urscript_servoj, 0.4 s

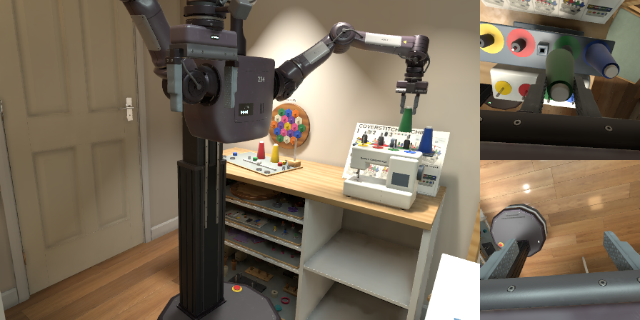R joints -2 143 5 96 -84 53 103, 399 -433 1200, 0 0 -100, 0 -100 0, 110. L joints -30 138 -15 56 -68 63 -4, 419 656 1122, 0 0 -100, 99 17 0, 34. Torso joints 716. Base. Camera 839 -816 1251, -65 71 -25, 73 68 3
servoj([-0.0320, 2.5017, 0.0903, 1.6785, -1.4612, 0.9271, 1.7953]) # right
rq_move(0) # right
servoj([-0.5306, 2.4122, -0.2678, 0.9741, -1.1924, 1.1024, -0.0690]) # left
rq_move(177) # left
set_torso([0.716])
set_base([0.000, 0.000, 0.0000])

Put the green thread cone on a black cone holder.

servoj([-0.0273, 2.5005, 0.0886, 1.6815, -1.4626, 0.9265, 1.7946]) # right
servoj([-0.6136, 2.4095, -0.2512, 0.9058, -1.1499, 1.1363, -0.0494]) # left
rq_move(182) # left
